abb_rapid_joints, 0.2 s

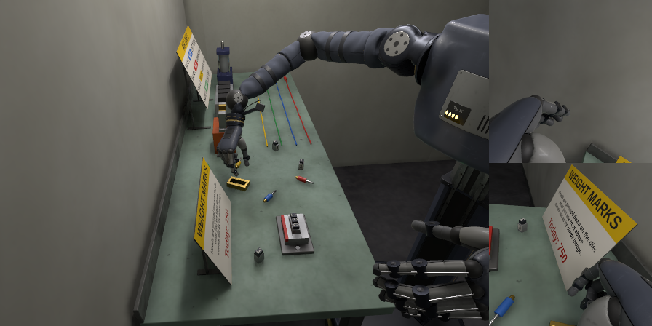R joints 31 81 -55 85 127 -45 -41, 460 -436 96, -15 31 -94, 90 43 0, 28, tips 15 17 124, 15 77 125, 6 44 74, -10 40 66, -22 40 59. L joints 27 23 3 126 51 -76 62, 541 156 389, 29 -85 -44, -96 -26 -12, 96, tips 15 12 123, 21 -106 124, 4 -106 125, -13 -107 122, -28 -104 102. Torso joints 800. Base. Camera 823 274 714, -37 -71 -60, -87 50 -4
T_ROB_R: MoveAbsJ [31.5,81.0,-54.5,85.4,126.9,-44.7,-41.2], vmax, fine, tool0;
T_ROB_R: g_MoveTo 28.3;
T_ROB_R: Set_thumb [14.8,17.0,123.9];
T_ROB_R: Set_index [15.2,76.8,125.0];
T_ROB_R: Set_middle [6.5,43.7,74.1];
T_ROB_R: Set_ring [-9.9,39.9,66.0];
T_ROB_R: Set_little [-21.6,39.6,59.3];
T_ROB_L: MoveAbsJ [26.7,23.1,3.1,126.5,50.8,-76.3,62.3], vmax, fine, tool0;
T_ROB_L: g_MoveTo 96.0;
T_ROB_L: Set_thumb [15.0,12.0,123.1];
T_ROB_L: Set_index [21.1,-105.6,124.2];
T_ROB_L: Set_middle [4.0,-106.2,125.3];
T_ROB_L: Set_ring [-12.6,-106.9,121.5];
T_ROB_L: Set_little [-28.1,-104.4,102.2];
Set_torso [799.6];
Set_base [0.0,0.0,0.0];

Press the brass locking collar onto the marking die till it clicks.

T_ROB_R: MoveAbsJ [33.0,74.0,-52.8,70.2,128.5,-57.4,-55.6], vmax, fine, tool0;
T_ROB_R: Set_thumb [14.9,17.1,123.9];
T_ROB_R: Set_index [15.3,76.2,124.9];
T_ROB_R: Set_middle [6.5,43.7,74.2];
T_ROB_R: Set_ring [-9.9,39.8,65.9];
T_ROB_R: Set_little [-21.5,39.7,58.6];
T_ROB_L: MoveAbsJ [26.7,23.1,3.2,126.5,50.9,-76.3,62.3], vmax, fine, tool0;
